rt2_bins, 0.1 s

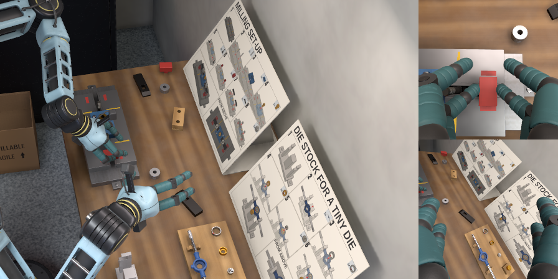R 465 -247 1198, 63 66 -40, 77 -50 39, 112, tips 19 -66 131, 19 66 131, -19 66 131, -19 -66 131. L 433 78 928, 60 0 -80, 0 -100 0, 36, tips 19 26 131, 19 -26 131, -19 -17 130, -19 17 130. Base. Camera 224 -1083 2387, 24 60 -76, 96 -28 8

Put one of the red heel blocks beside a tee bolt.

0 128 128 128 128 128 128 0 128 128 128 128 128 128 128 128 128 128 128 128 128 128 128 128 128 128 174 128 128 128 128 128 128 128 128 128 128 128 128 128 128 128
